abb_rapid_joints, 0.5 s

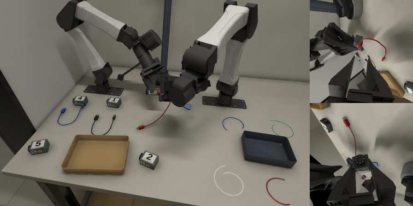R joints 89 -23 140 24 116 -35, 163 -30 101, 45 56 -70, -74 -20 -64, 40. L joints 31 10 100 71 35 -30, 227 49 149, -44 -69 -58, 68 17 -72, 36. Camera 803 100 565, -76 -14 -63, -17 99 0
T_ROB_R: MoveAbsJ [88.7,-22.9,139.8,23.8,115.9,-35.2], vmax, fine, tool0;
T_ROB_R: g_MoveTo 39.8;
T_ROB_L: MoveAbsJ [31.5,9.7,100.3,71.1,35.2,-30.1], vmax, fine, tool0;
T_ROB_L: g_MoveTo 36.0;

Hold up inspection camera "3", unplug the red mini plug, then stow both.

T_ROB_R: MoveAbsJ [89.6,-22.1,140.0,22.7,117.9,-35.9], vmax, fine, tool0;
T_ROB_R: g_MoveTo 29.8;
T_ROB_L: MoveAbsJ [34.2,12.8,98.9,71.8,33.4,-33.8], vmax, fine, tool0;
